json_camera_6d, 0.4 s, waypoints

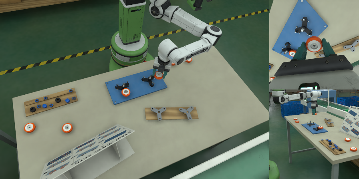R 148 -91 1120, -8 52 85, 97 25 -6, 54. Base. Camera 1041, 8 -52 -85
{"arm": {"position": [0.148, -0.091, 1.120], "rotation": [0.247, -0.815, 0.524, 0.966, 0.252, -0.064], "gripper": 0.054}, "base": [0.000, 0.000, 0.000]}

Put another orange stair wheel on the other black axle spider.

{"arm": {"position": [0.124, -0.083, 1.149], "rotation": [0.248, -0.815, 0.523, 0.965, 0.255, -0.060], "gripper": 0.044}, "base": [0.000, 0.000, 0.000]}
